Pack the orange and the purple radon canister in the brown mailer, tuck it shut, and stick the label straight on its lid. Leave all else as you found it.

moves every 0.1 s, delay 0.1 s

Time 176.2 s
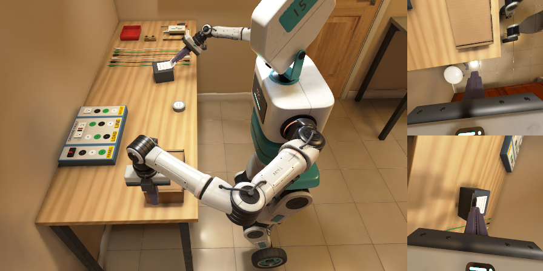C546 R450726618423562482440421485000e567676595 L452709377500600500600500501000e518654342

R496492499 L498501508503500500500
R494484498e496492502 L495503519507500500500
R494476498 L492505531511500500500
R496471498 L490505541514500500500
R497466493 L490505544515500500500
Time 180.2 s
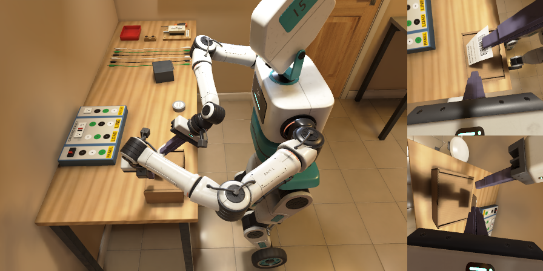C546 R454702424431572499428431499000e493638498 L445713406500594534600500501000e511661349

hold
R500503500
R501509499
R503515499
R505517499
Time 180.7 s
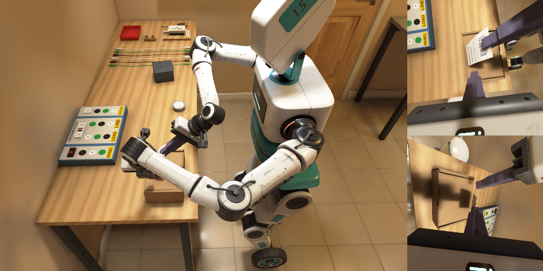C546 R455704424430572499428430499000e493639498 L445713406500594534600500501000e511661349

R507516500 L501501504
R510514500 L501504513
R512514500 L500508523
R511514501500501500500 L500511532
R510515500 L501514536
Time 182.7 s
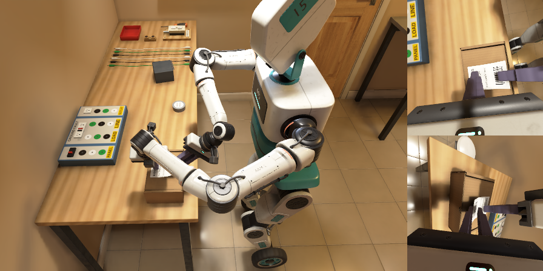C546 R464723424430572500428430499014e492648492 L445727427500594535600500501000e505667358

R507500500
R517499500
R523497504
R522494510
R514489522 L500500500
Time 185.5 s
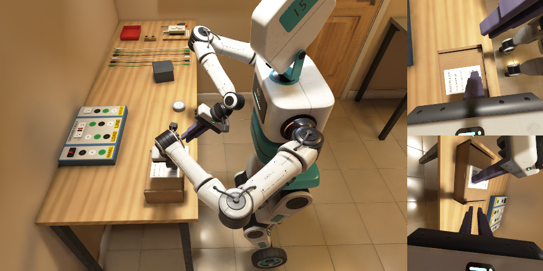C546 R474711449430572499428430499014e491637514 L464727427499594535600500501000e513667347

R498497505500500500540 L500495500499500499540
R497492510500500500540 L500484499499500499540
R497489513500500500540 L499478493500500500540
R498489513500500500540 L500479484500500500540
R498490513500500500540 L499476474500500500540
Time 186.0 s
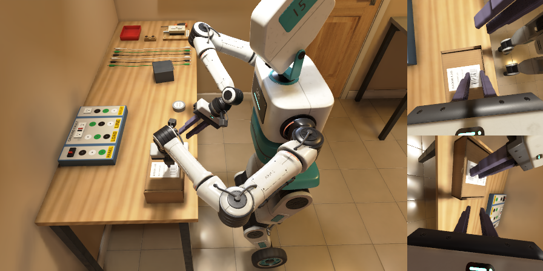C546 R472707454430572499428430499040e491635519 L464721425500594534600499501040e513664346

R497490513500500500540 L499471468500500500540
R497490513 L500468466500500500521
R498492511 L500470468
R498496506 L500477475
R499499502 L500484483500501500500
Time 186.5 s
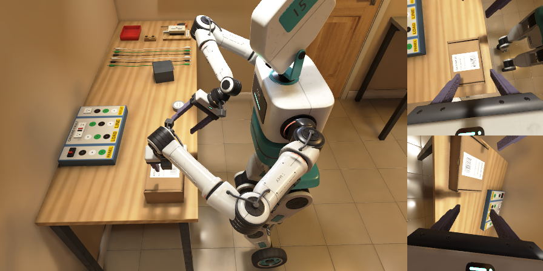C546 R471702460430572499428430499090e493633528 L464705408500594534600500502090e521659339

L500492491
hold
R500500500
hold
hold
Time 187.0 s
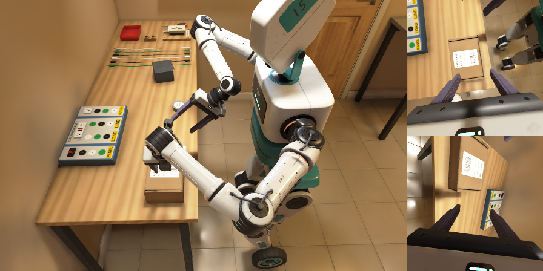C546 R471702460430572499428430499090e493633529 L464702404500594534600500501090e522658338

hold
hold
hold
hold
hold
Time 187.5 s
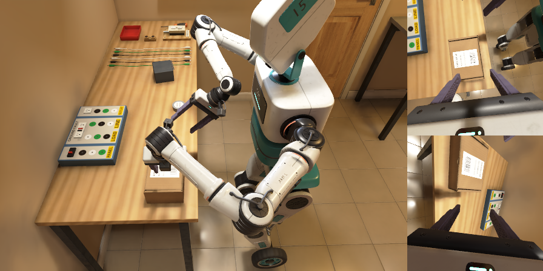C546 R471702460430572499428430499090e493633529 L464702405500594534600500501090e522658338

hold
hold
hold
hold
hold
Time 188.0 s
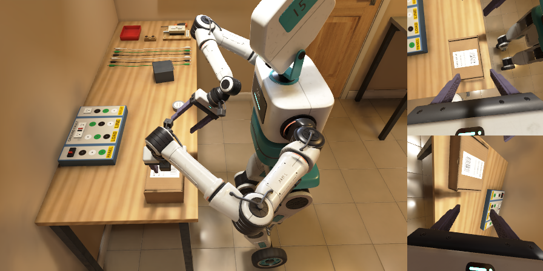C546 R471702460430572499428430499090e493633529 L464702405500594534600500501090e522658338

done
